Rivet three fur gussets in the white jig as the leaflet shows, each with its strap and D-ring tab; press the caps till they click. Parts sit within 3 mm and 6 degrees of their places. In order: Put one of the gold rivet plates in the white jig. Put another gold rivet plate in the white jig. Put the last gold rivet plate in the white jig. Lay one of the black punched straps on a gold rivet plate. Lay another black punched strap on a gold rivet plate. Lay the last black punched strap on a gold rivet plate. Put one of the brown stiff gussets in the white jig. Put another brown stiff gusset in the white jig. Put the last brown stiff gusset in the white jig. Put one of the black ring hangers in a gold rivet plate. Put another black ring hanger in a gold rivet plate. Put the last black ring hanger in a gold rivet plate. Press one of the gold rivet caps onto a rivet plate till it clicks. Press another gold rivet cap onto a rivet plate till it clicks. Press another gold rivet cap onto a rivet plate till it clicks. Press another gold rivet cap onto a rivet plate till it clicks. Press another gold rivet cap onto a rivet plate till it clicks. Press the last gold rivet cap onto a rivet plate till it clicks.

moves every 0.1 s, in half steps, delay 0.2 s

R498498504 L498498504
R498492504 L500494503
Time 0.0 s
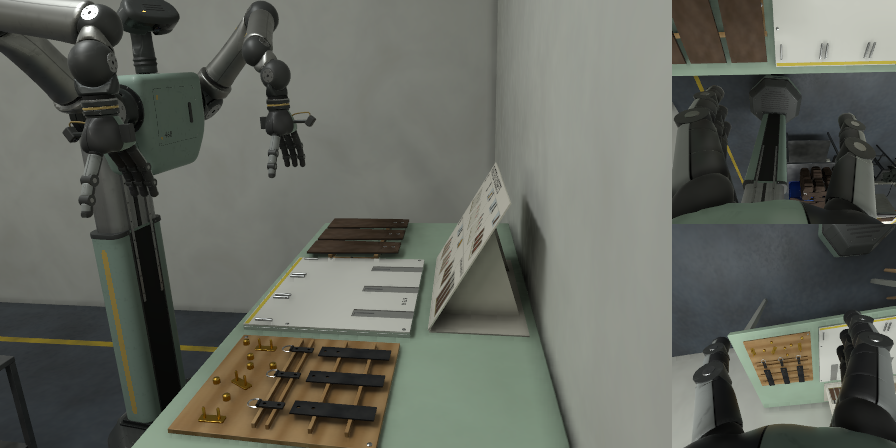C516 R398546484500600500530500595126t500425645i523574647m500574647r477574647e334457522 L461555598501600500469500405126t500576645i523426647m500426647r477426647e445456670

R498480504e506482498 L500480503e499484496
R500462503e506466498 L497464502e499466496
R498450504e506456498 L497450502e499456496
R498446504e506454501 L498446504e498456497
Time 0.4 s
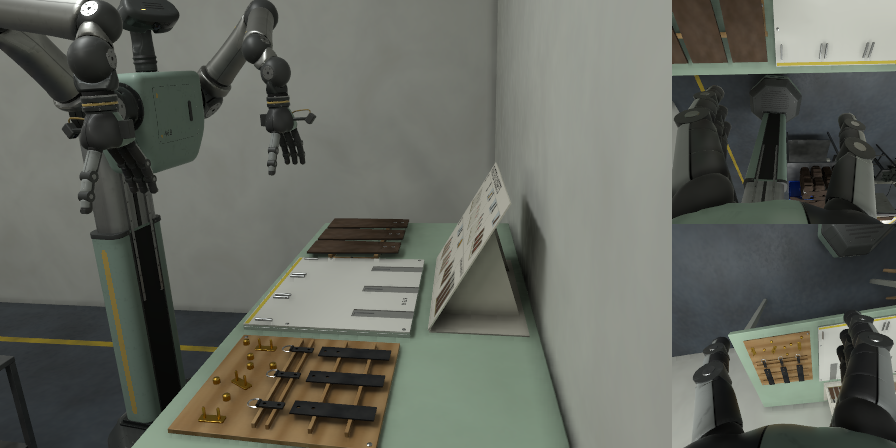C516 R398543484500600500530500595126t500425645i523574647m500574647r477574647e334456522 L461552598501600500469500405126t500576645i523426647m500426647r477426647e445455670

R497450502e506456501 L498452504e498458497
R498456501e506460498 L498458504e499462496
R500462503e505462496 L500462503e501464494
R500470503e504466492 L498470501e505468494
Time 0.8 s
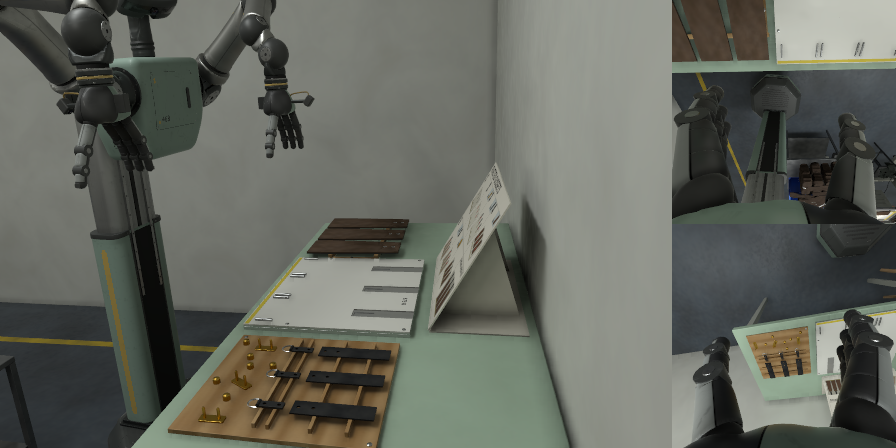C516 R398532484500600500530500595126t500425645i523574647m500574647r477574647e334446523 L461542598501600500469500405126t500576645i523426647m500426647r477426647e445445670

Re502482493 Le505484494
hold
hold
hold
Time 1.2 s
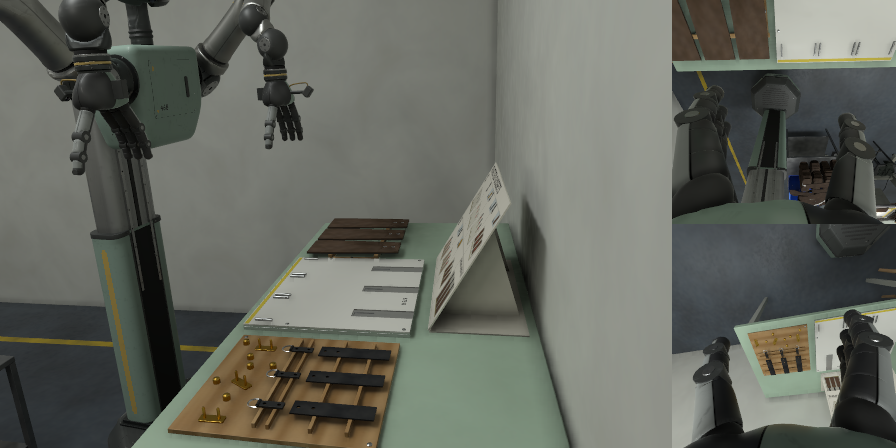C516 R398528484500600500530500595126t500425645i523574647m500574647r477574647e334439522 L461537598500600500468500405126t500576645i523426647m500426647r477426647e446438670

hold
hold
B504495501
B511487503
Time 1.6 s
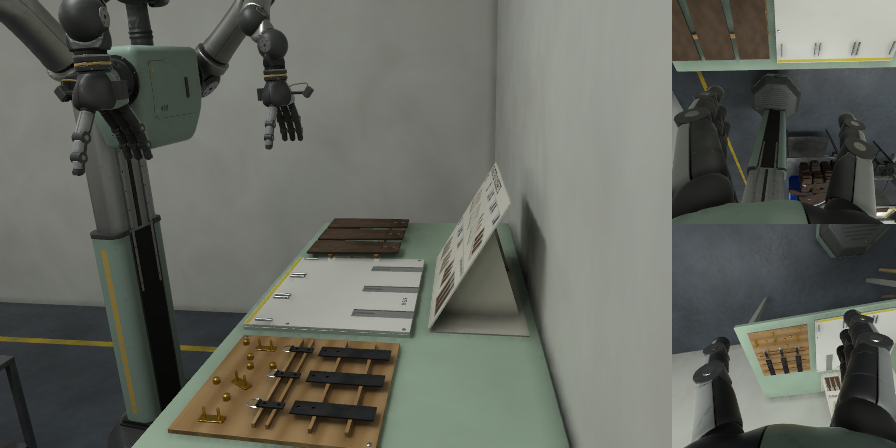C516 R398527484500600500530500595126t500425645i523574647m500574647r477574647e334439522 L461537598501600500469500405126t500576645i523426647m500426647r477426647e446438670

B518478505
B524471507
B530464509
B535459510
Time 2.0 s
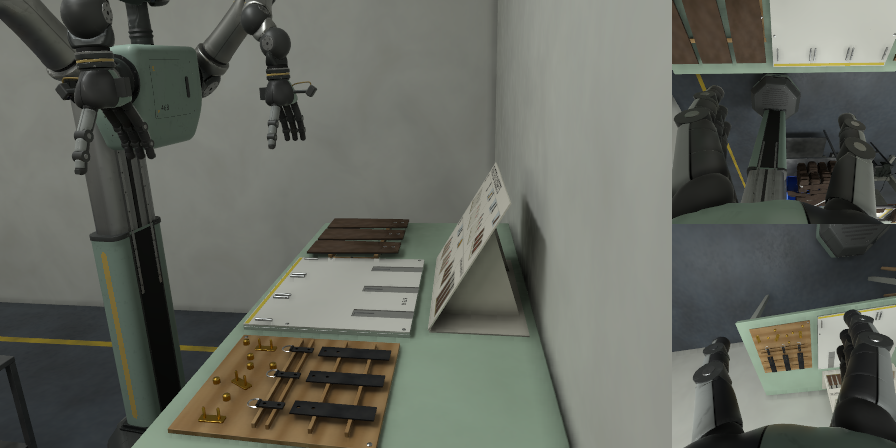C516 R403527478500600500529500596126t500425645i523574647m500574647r477574647e338439515 L464537592501600500470500405126t500576645i523426647m500426647r477426647e448438664

B538454511
B540452512
B543449513
B543449512
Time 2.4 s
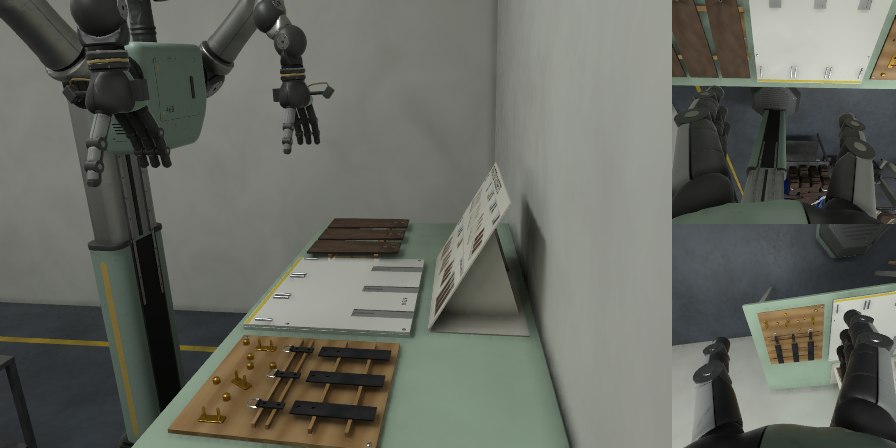C516 R418528456500600500526499596126t500425645i523574647m500574647r477574647e350439494 L475537572500600500473501404126t500576645i523426647m500426647r477426647e456438646

B542450512
B539453511
B536456510
B531462509
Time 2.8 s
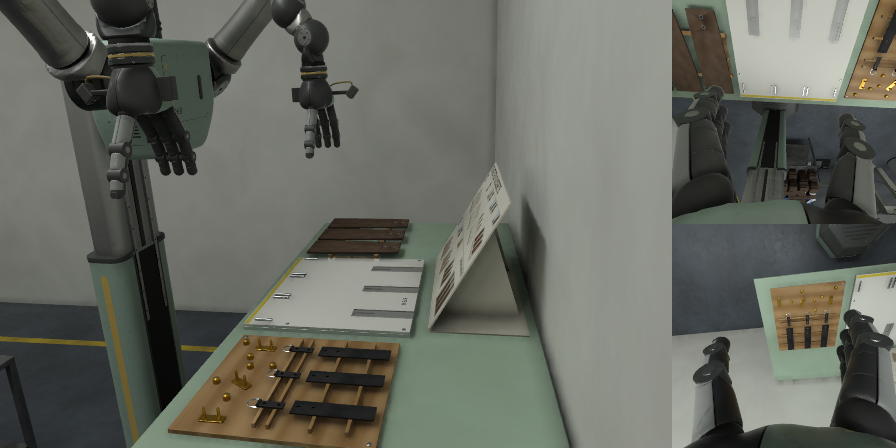C516 R438528429500600501522499598126t500425645i523574647m500574647r477574647e371439462 L491537547500600500477501403126t500576645i523426647m500426647r477426647e470438619

B526468508
B520475506
B513484504
B507492502
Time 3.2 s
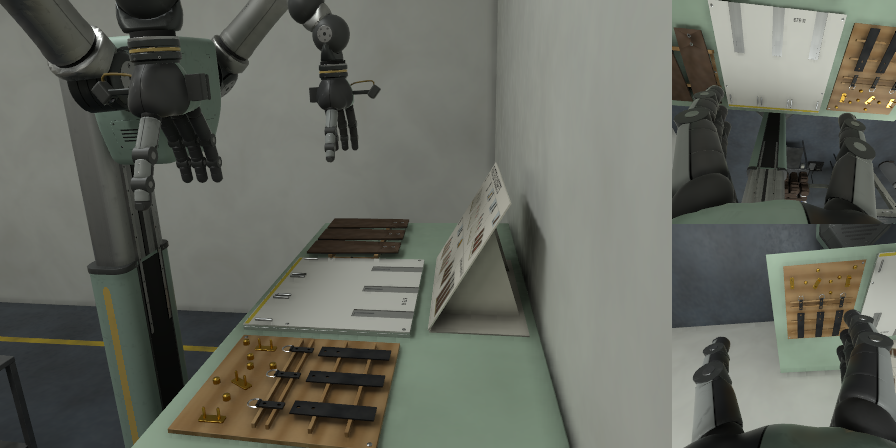C516 R449528415500600501520499598126t500425645i523574647m500574647r477574647e379439448 L499537534500600500479501402126t500576645i523426647m500426647r477426647e476438607

hold
hold
hold
L500500500
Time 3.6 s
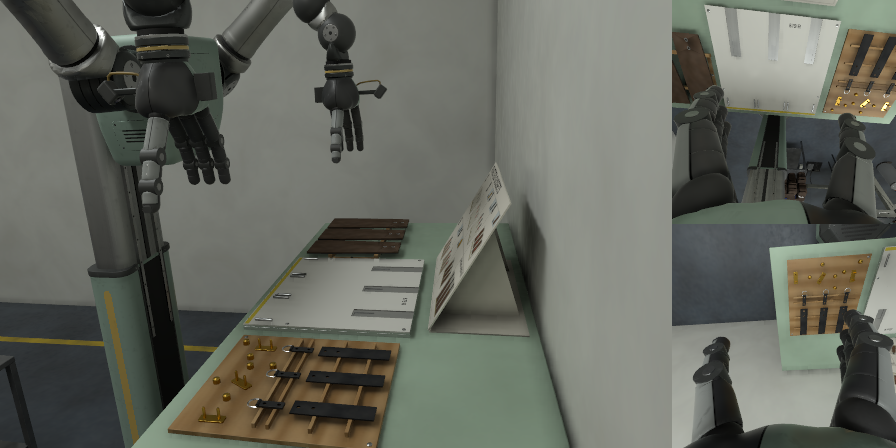C516 R452527412500600500520500598126t500425645i523574647m500574647r477574647e383439443 L501537532501600500479500402126t500576645i523426647m500426647r477426647e478438603

hold
hold
hold
hold
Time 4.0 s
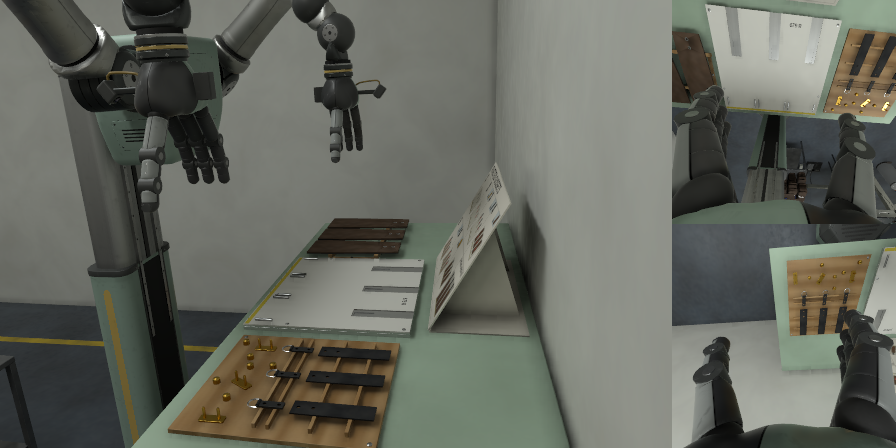C516 R452528412500600500520500598126t500425645i523574647m500574647r477574647e384439443 L501537532500600500479501402126t500576645i523426647m500426647r477426647e478438602

hold
hold
R497500502
R494504499500502500500
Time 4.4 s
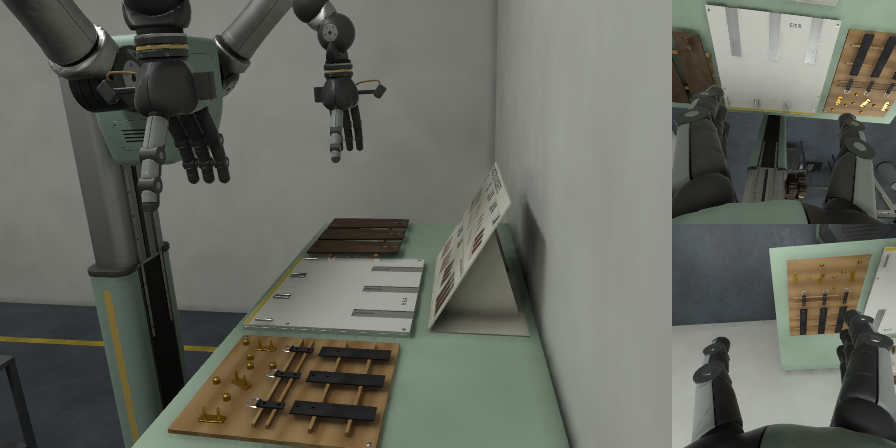C516 R451527412500600500520500598126t500425645i523574647m500574647r477574647e383439443 L501537532501600500479500402126t500576645i523426647m500426647r477426647e478438602

R488506497502504499500
R481510494502508499500
R474516494502510499500
R469522495503512498500
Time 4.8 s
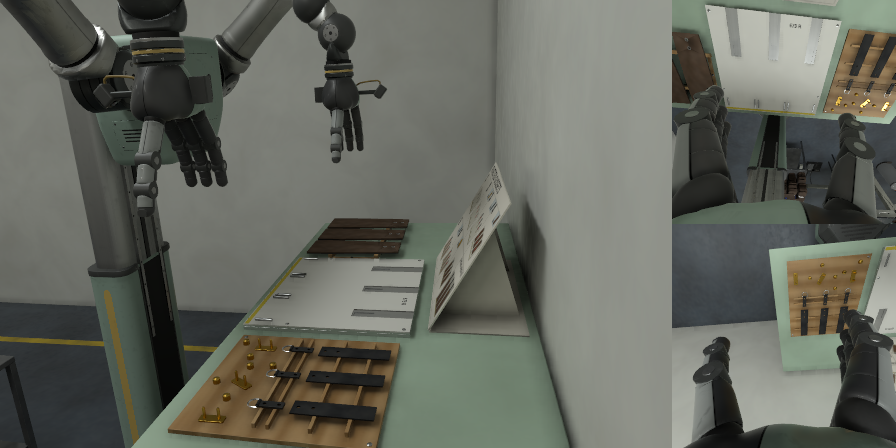C516 R450529411501600501522499598126t500425645i523574647m500574647r477574647e382440442 L501537532500600500479501402126t500576645i523426647m500426647r477426647e478438602

R465528496503512498500
R463538497503514498500e469538481
R464546502506516498500e468546476
R465552506507516500500e471550477
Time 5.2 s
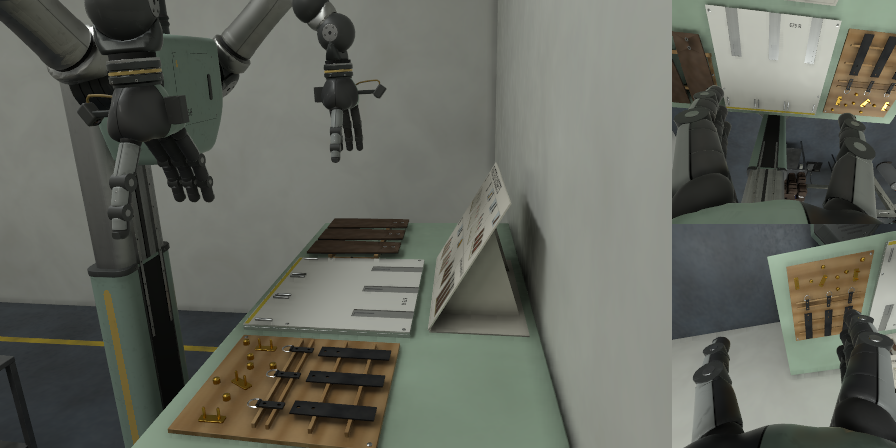C516 R444535409502600503530496595126t500425645i523574647m500574647r477574647e377444440 L501537532501600500479500402126t500576645i523426647m500426647r477426647e478438602

R469558512507516500500e473554477
R475564520509514499500e475562476
R481568529510512500500e480566475
R488572538510510500500e485570476
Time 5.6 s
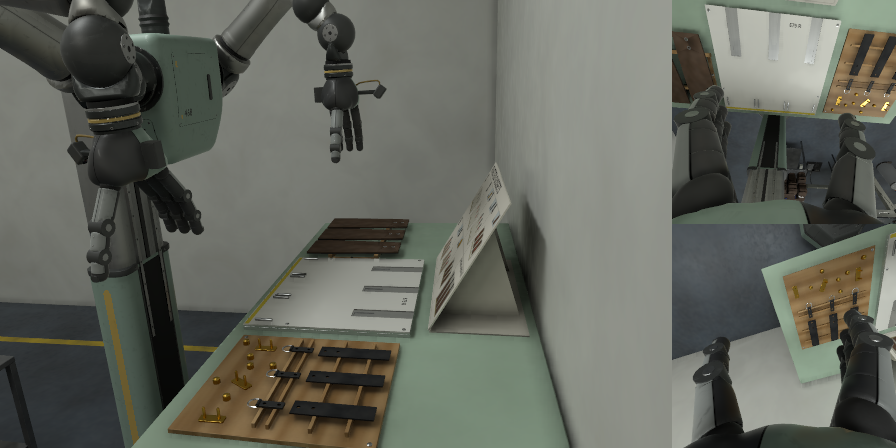C516 R437549411504599510543489590126t500425645i523574647m500574647r477574647e367458434 L501537532500600500479500402126t500576645i523426647m500426647r477426647e478438602

R499574546510508500500e492576476
R508570551508504501500e505574476
R517566557510502503500e515572477
R524562564507500502500e522570479
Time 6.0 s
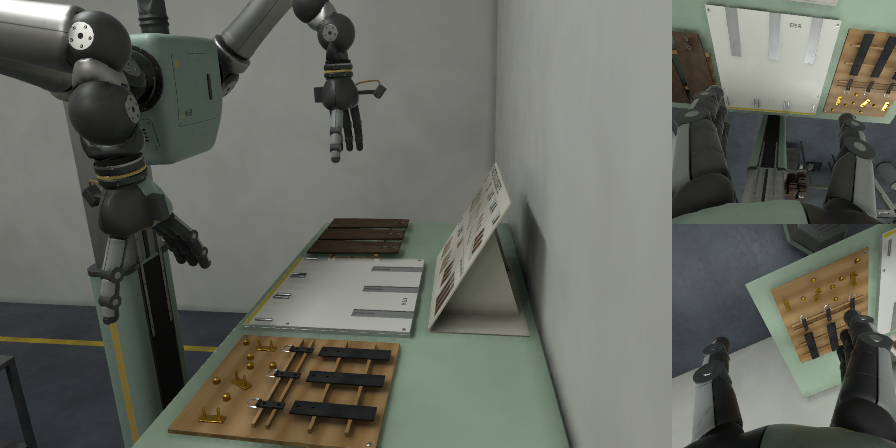C516 R436563419505599516548483586126t500425645i523574647m500574647r477574647e365470430 L501537532501600500479500402126t500576645i523426647m500426647r477426647e478438602

R530558568507496502500e530568480
R535550568504492502500e537566480
R540542568501490502500e547556483
R542532564498488501500e552542487
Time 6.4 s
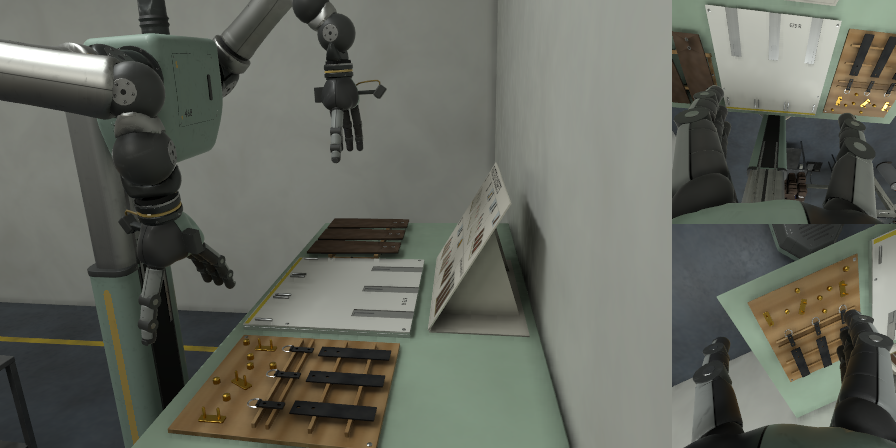C516 R442577432502598522547479586126t500425645i523574647m500574647r477574647e369484426 L501537532501600500479500402126t500576645i523426647m500426647r477426647e478438602

R538526562496488501500
R538518556493488500500
R537512550493486500500e558524495 Le500502493
R533506542492486499500e557510493
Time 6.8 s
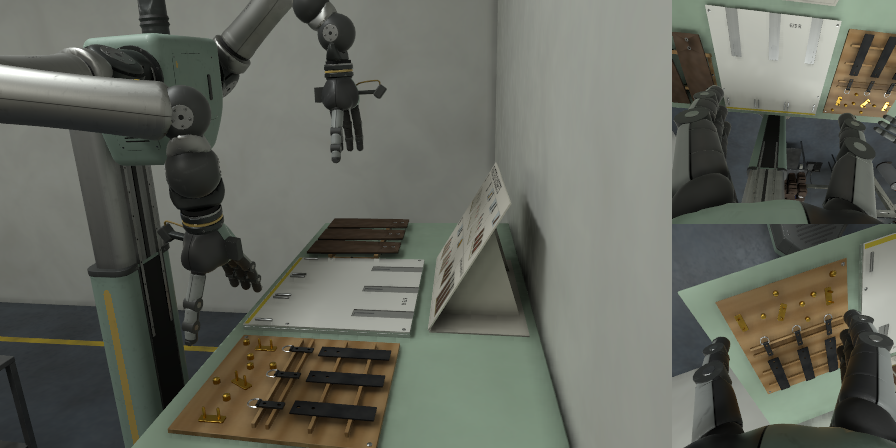C516 R451584445500598520540482590126t500425645i523574647m500574647r477574647e379494423 L501537532501600500479501402126t500576645i523426647m500426647r477426647e478438602

R537502540489484498500e564504496
R532498534486486498500e558500498
R525496524487490499500e546500501
R521494519489490498500e544492500
